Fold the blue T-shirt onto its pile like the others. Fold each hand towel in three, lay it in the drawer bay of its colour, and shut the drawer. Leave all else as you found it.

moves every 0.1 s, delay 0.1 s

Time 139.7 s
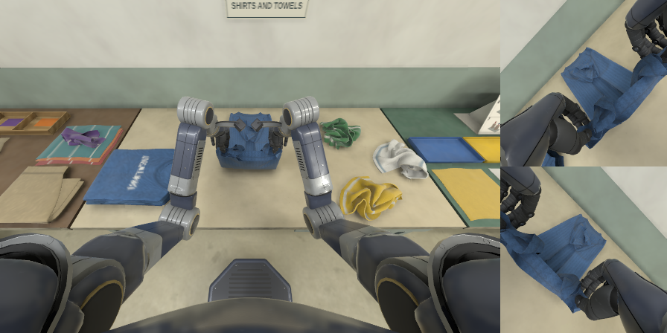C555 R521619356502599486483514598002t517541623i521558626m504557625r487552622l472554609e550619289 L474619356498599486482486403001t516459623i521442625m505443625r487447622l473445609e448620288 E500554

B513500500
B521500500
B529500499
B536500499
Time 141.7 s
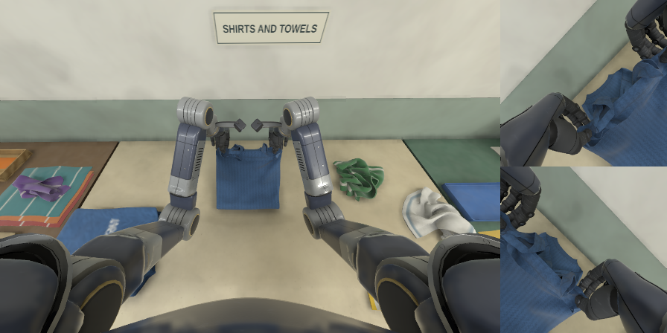C555 R521619355502599486483514598002t517541623i521558626m504557625r487552622l472554609e550619288 L474619355498599486482486403001t516459623i521442625m505443625r487447622l473445609e448620287 E500554

hold
hold
hold
hold
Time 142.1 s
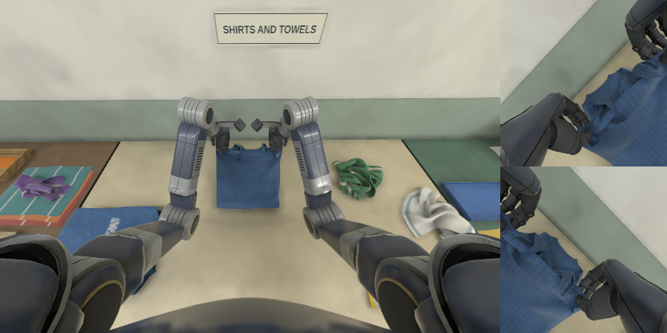C555 R521619356502599486483514598002t517541623i521558626m504557625r487552622l472554609e550619289 L474619356498599486482486403001t516459623i521442625m505443625r487447622l473445609e448620289 E500554

hold
hold
hold
hold
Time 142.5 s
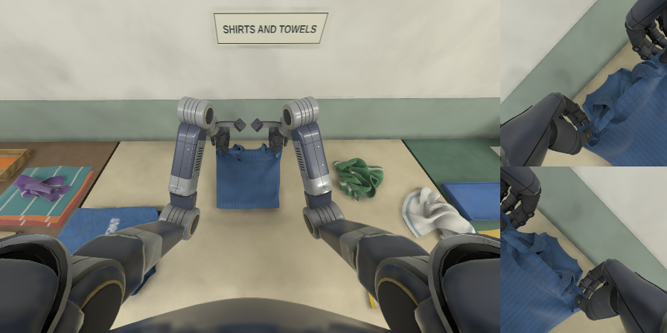C555 R521619356502599486483514598002t517541623i521558626m504557625r487552622l472554609e550619289 L474619356498599486482486403001t516459623i521442625m505443625r487447622l473445609e448620288 E500554

hold
hold
R500502505 L499502505
R500506511499500500500 L499505512499500500500
R500510518498500500500 L499510519498500501500
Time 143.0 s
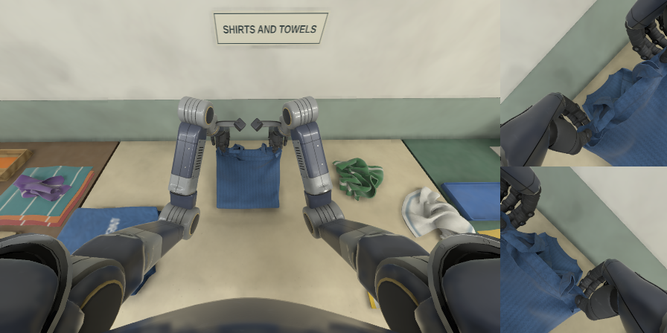C555 R521620358502599486483515598002t517541623i521558626m504557625r487552622l472554609e550619290 L473620358498599486482486403001t516459623i521442625m505443625r487447622l473445609e448620289 E500554

R499514523497500499500 L498514523497500501500
R499516524497500499500 L498516524497500501500
R499517523498499500500 L499517522498500500500
R500518522498499500500 L499518521498499500500
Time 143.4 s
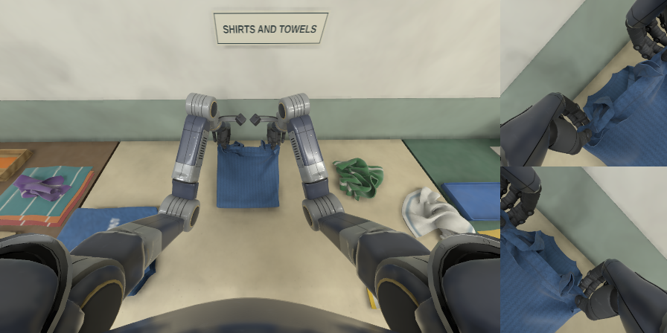C555 R521627367503598481483520597002t517541623i521558626m504557625r487552622l472554609e549616293 L473627368496598481482480404001t516459623i521442625m505443624r487447622l473445609e448616293 E500554

R500519521498500499500 L499520520498499501500
R500521520497500499500 L500522520497500501500
R500523519497500499500 L501522519497500501500
R500523518498500500500 L501523517497500501500
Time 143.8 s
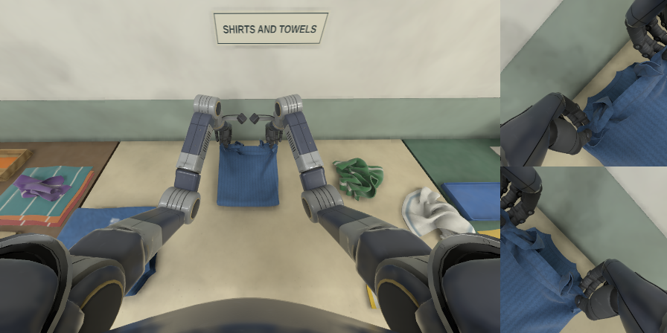C555 R521636377504597475483525595002t517541623i521558626m504557625r487552622l472554609e548612298 L473636377496597475483475405001t516459623i521442625m505443624r487447622l473445609e449613297 E500554

R500524516498500500500 L501524515498500501500
R501525514497500499500 L500525514498500500500
R501525512497500499500 L500526513497500500500
R500526511497501500500 L499528512497500501500
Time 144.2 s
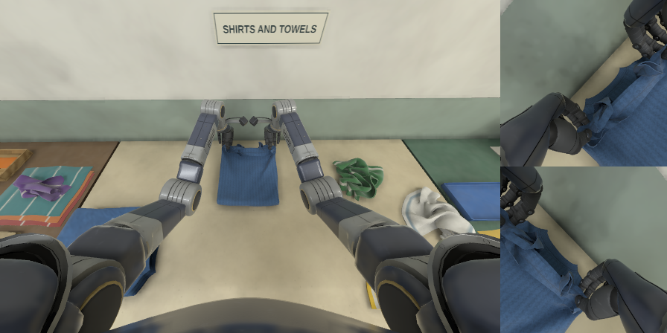C555 R521648384505595470483530594002t517541623i521558626m504557625r487552622l472554609e546607302 L473648384495595471483470406001t516459623i521442625m505443624r487447622l473445609e450608301 E500554

R500526510498501500500 L498528511498500501500
R500521507499500499500 L499522508499500500500
R499514504499500499500 L500514504499500500500
R499506501 L500506500
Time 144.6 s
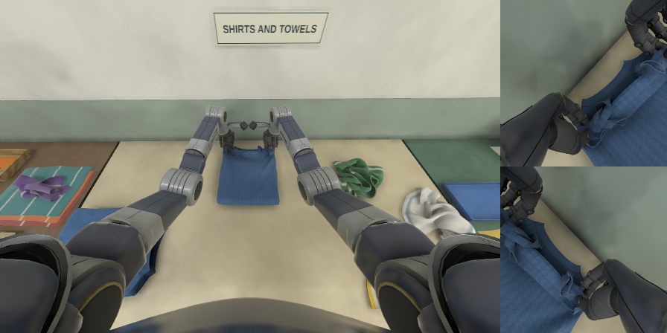C555 R521658388506594466484534593002t517541623i521558626m504557625r487552622l472554609e544601306 L472659389494594466483466408001t516459623i521442625m505443624r487447622l473445609e451602305 E500554

R500501499 L500501499
hold
L500499498
hold
Lm500503499
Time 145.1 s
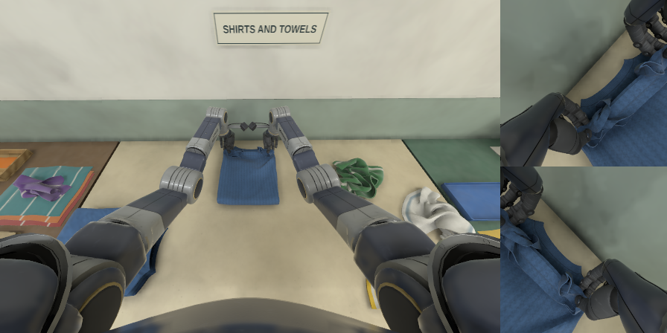C555 R521659389506594466484534593002t517541623i521558626m504557625r487552622l472554609e543600307 L472660389494594466483466408001t516459623i521442625m505443624r487447622l473445609e452601306 E500554

Rt499505498i499496498m500501500r500505501l499506501 Lt500497499i500503499m500498500r500495501l499495501
Rt498490501i500508500m500511501r500515501l499516501 Lt499511501i500492500m499489501r500485501l499490501
Rt498479501i500516500m500517500r500520500l500516500 Lt499521502i500484501m500483501r500481500l500480500
Rt498477501i500516500m500515500r501513499l501515499 Lt499522501i500484500m500486500r501488499
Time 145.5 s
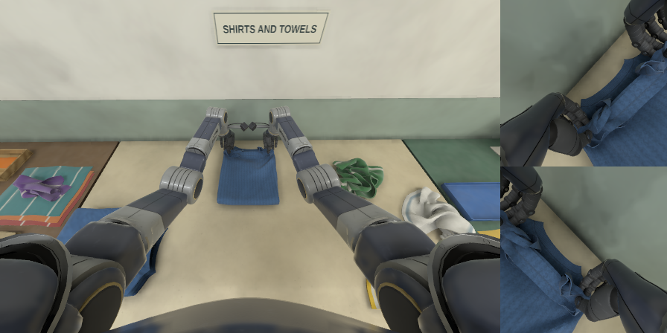C555 R521659389506594466484534593012t516536624i521563625m504564625r487562623l471565611e543600307 L472660389494594466483466408013t516464623i521437625m504436625r487437623l472437610e452601306 E500554

Rt499486500i500509500m500508500r500510499l501510499 Lt499513501i500491500r500491499l501489499
Rt500495500 Lt500505500
hold
hold
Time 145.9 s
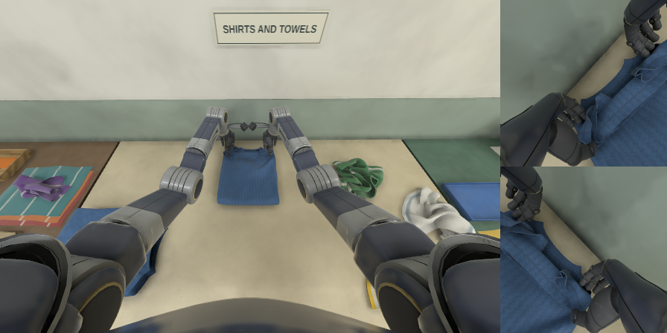C555 R521659389506594466484534593042t515518624i521575626m504575625r487575621l472577609e543600307 L472660389494594466483466408042t515482624i521425625m504425625r487425622l473423609e452601306 E500554

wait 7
L500499498
hold
hold
R500490500501500500500t500493500i500508500m500508500r500507500l500508500 L500489501501500500500t500508500i500492500m500492500r500492500l500494500
R500479502503499501500 L499478503503500500500
R501468496505499501500r500506500 L498467498505500499500l500495500
R501463486507500501500 L498463487507500498500l500497500
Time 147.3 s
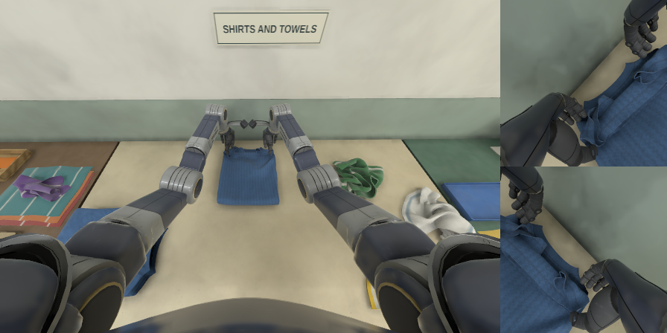C555 R521655390506595468483532593053t515513624i521581626m504581625r487581621l472584610e544600306 L472655390494595469483468407054t515487624i521419626m504419625r487418622l473418609e452601306 E500554

R501469473508500502500 L499468474508500498500
R501479462508500502500 L500478463508500499500
R501490456507500501500 L501489457507500499500
R501498454506500501500 L501497454506500499500
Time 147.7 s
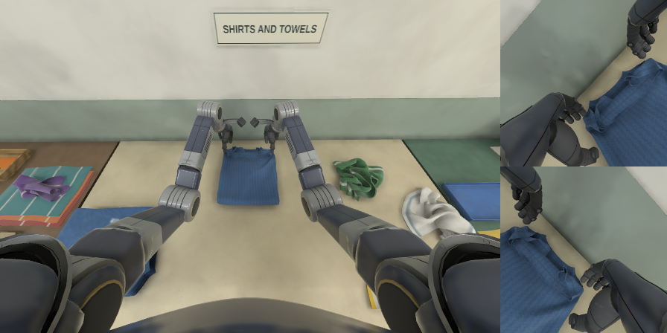C555 R521642380503598481483520596057t515511624i521583626m504583625r487584621l472585609e548613296 L472642381496598481482480404057t515489624i521417625m504417625r487416622l473415609e448614296 E500554

R500501453505500501500 L500501452505500499500
R499500451505500501500 L499500452505500499500
R499500451505500501500 L498499452505500499500
R500501451504500501500 L499499452505500499500
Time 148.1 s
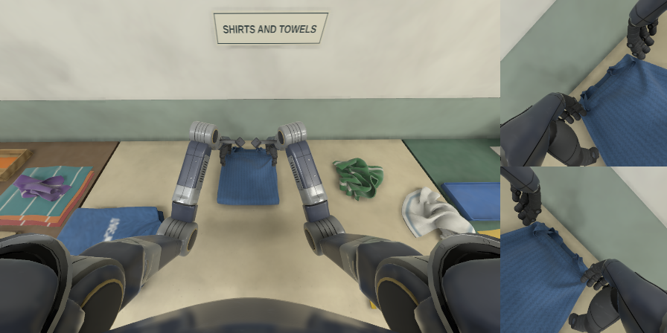C555 R521641360502600491482510598057t515511624i521583626m504583625r487584621l472585609e550626277 L472641361498600490482490402057t515489624i521417625m504417625r487416622l473415609e446627277 E500554

R501501451504500501500 L500500451504500499500
R501500452504500501500 L501501451503500500500
R500499460503500500500 L501501459503500500500
R500500470502500500500 L501500470502500500500
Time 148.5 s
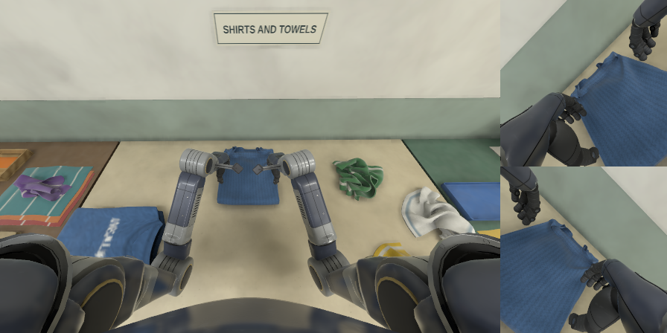C555 R521641340500600498483502598057t515511624i521583626m504583625r487584621l472585609e551633256 L472641340499600498482498402057t515489624i521417625m504417625r487416622l473415609e445633256 E500554

R500500483 L501500484501500500500
L500501495
hold
hold
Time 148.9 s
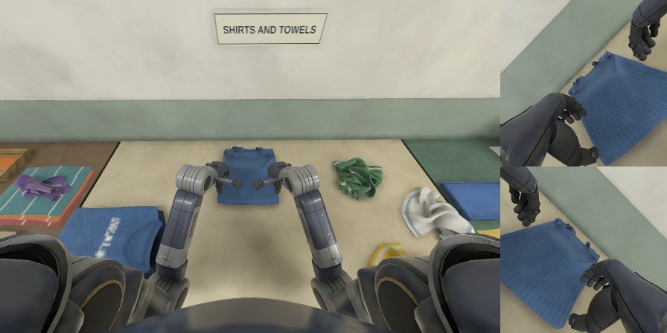C555 R521641332500600500483499599057t515511624i521583626m504583625r487584621l472585609e552634248 L472641333500600501482501402057t515489624i521417625m504417625r487416622l473415609e444634247 E500554

R499504495501500500500t500503500i500498500m500497500r500497500l500498500 L500503495t500497500i500502500m500502500r500503500l500502500
R499508491t500505500i500499500m500499500r500496500l500497500 L500507490501500499500t500496500m500501500r500504500l500504500
R499513488502499500500t501510500i500496500m500498500 L500512487502500499500t500491500i500504500m500502500l500503500
R499517487503500500500t500502500i500499500 L500516485503500500500t500498500i500501500m500501500
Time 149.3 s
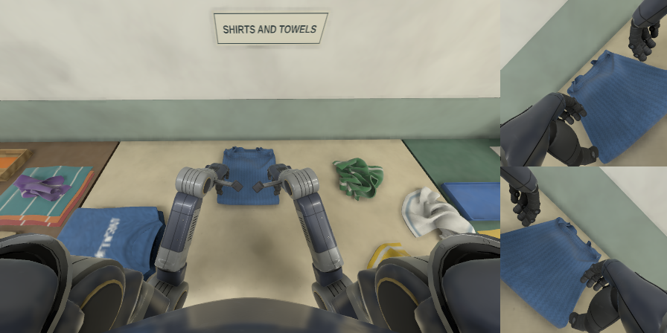C555 R521643330500600501483499598053t515514624i521582626m504582625r487581621l472583609e552634244 L472643331500600501482501402054t515487624i521418625m504418625r487419622l473417609e444634243 E500554

R499520487503500501500t500507499i500495499m500496499 L500520486503500500500t500492499i500505500m500503500
R499521489503500501500t500496500i500499500m500498500 L500522489503500499500t500503500i500501500m500502500
R500522492502500500500 L500522493m500501500
R500522495502500500500 L500522496502501499500
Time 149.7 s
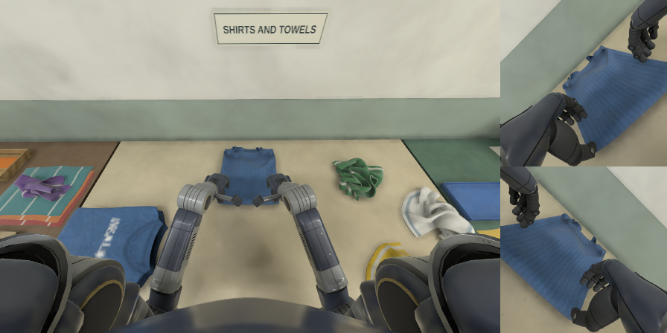C555 R520652326499600505482495598044t515520624i521578625m504579625r487580621l472582609e552632231 L472651326501600505482505402045t515481624i521422625m504421625r487420622l473418609e443632230 E500554

R500522498 L500523498
R500521498 L500523498
R500518499 L500518498
R500513499 L500512499
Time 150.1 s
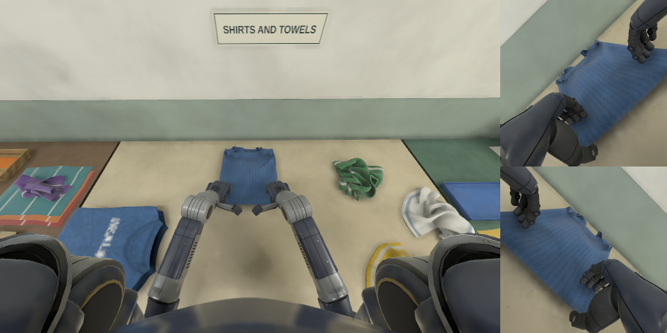C555 R520662324499600507482493598049t515515624i521579626m504579625r487580621l472582609e553631225 L472662325502600507482507402050t515486624i521421625m504421625r487420622l473418609e442630224 E500554

R500506499 L500506499
hold
hold
R500500499
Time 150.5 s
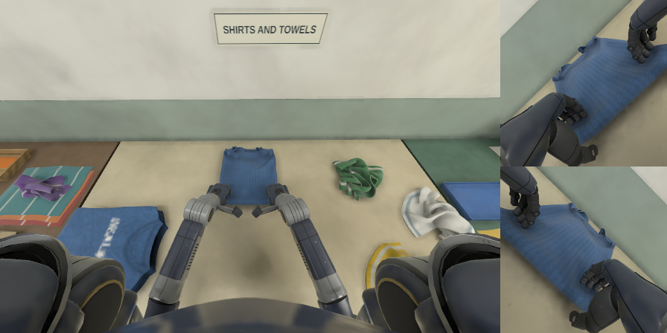C555 R520665324499600507482493598049t515515624i521579626m504579625r487580621l472582609e553631224 L472665325502600507482507402050t515486624i521421625m504421625r487420622l473418609e442630223 E500554

hold
hold
R500500500 L500500500
hold
R500500500
Rm501501500
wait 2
R500501499 L500501500
